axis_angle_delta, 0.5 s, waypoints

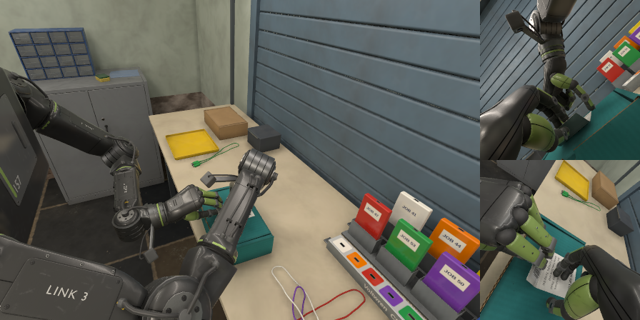R 516 -53 87, -3 -11 -99, 20 97 -12, 34, tips 15 21 125, 24 69 125, 6 72 125, -10 40 66, -21 39 59. L 462 -27 100, 83 8 -56, -56 12 -82, 3, tips 15 -38 124, 23 -57 124, 6 -55 125, -10 -43 56, -22 -42 51. Base. Camera 298 -510 592, 36 76 -55, 91 -42 2

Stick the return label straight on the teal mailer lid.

right position: 0.0 -0.4 -1.3; rotation: -0.97 0.23 -0.08 1.6; gripper: 4.4; thumb: 0.0 0.0 0.0; index: 0.0 1.4 0.1; middle: 0.0 0.4 0.1; ring: 0.0 0.0 -0.1; little: 0.0 0.0 0.0
left position: -1.6 0.0 0.7; gripper: 3.1; thumb: -0.1 1.7 0.0; index: 0.0 -1.0 0.1; middle: 0.0 -1.2 0.0; ring: 0.0 0.2 0.7; little: 0.1 0.2 0.4
base: 0.0 0.0 0.0
